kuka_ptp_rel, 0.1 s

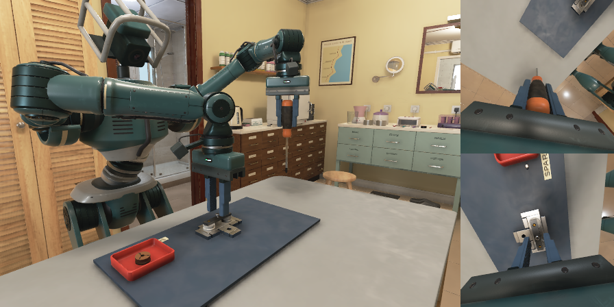R joints 100 17 -101 79 -79 84 -30, 513 -52 55, 0 0 -100, -100 -1 0, 26. L joints 136 32 -130 82 -52 86 149, 507 221 218, 2 0 -100, -91 -41 -2, 29. Torso joints 331. Base. Camera 905 -434 279, -67 72 -19, 73 68 0

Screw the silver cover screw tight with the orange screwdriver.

R: PTP_REL {A1 0.70, A2 1.03, A3 0.32, A4 0.45, A5 0.40, A6 0.74, A7 -0.55}
L: PTP_REL {A1 -0.15, A2 -0.69, A3 0.42, A4 0.10, A5 0.23, A6 -0.15, A7 0.30}
L: GRIP(0.0)
